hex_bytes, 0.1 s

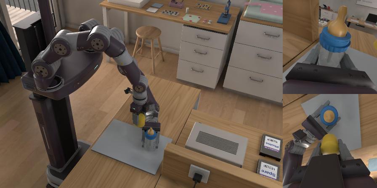R 12 1009 1027, 0 100 1, -57 1 -82, 53. L 69 1122 955, -8 26 -96, -100 0 8, 60. Base. Camera 1173, 1 64 77, 100 -2 0

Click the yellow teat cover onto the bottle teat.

8E984F78880680566A88780080080080080080076C800800800
